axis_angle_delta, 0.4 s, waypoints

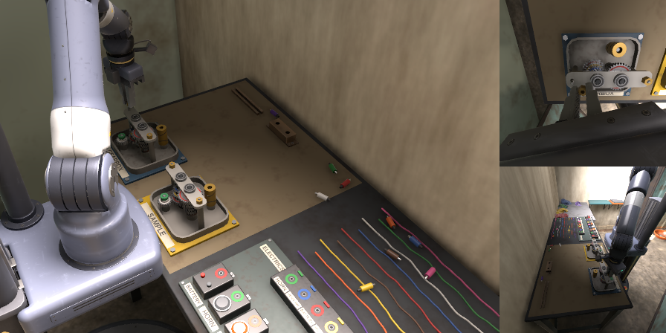R 292 398 147, 0 -1 -100, 28 -96 1, 13. Base. Camera -48 -752 939, 40 63 -67, 85 -53 1

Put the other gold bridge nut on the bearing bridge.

position: 0.1 2.1 -1.1; rotation: 0.32 -0.05 0.95 1.5; gripper: 0.0
base: 0.0 0.0 0.0
